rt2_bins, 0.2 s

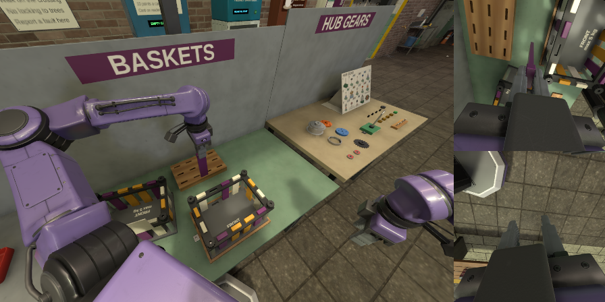R 409 -234 1051, 0 0 -100, 97 -25 0, 38. L 430 296 1108, 4 5 -100, -54 -84 -6, 13. Base. Camera 123 36 1510, 63 31 -71, 45 -90 0

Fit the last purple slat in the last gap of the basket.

0 128 128 128 128 128 128 152 113 104 131 128 128 128 255 128 128 128
